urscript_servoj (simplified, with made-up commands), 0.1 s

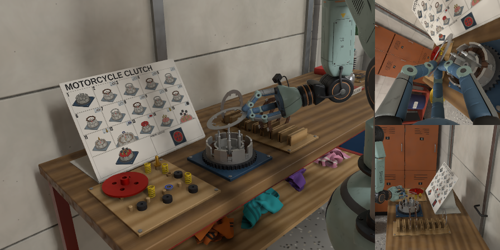R joints 40 39 136 90 80 -2, 389 -30 998, 63 74 -23, -12 -20 -97, 0, tips 0 -8 147, 6 4 146, -5 4 146. Torso joints 306. Base. Camera -214 694 1334, 72 -59 -37, -65 -75 -6
servoj([0.7059, 0.6799, 2.3797, 1.5761, 1.4033, -0.0345])
rq_move(255)
set_thumb([0.000, -0.008, 0.147])
set_index([0.006, 0.004, 0.146])
set_middle([-0.005, 0.004, 0.146])
set_torso([0.306])
set_base([0.000, 0.000, 0.0000])

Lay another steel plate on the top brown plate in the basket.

servoj([0.7195, 0.7096, 2.4144, 1.6595, 1.4134, -0.0570])
rq_move(240)
set_thumb([0.000, 0.007, 0.138])
set_index([-0.011, -0.006, 0.133])
set_middle([0.013, -0.008, 0.133])
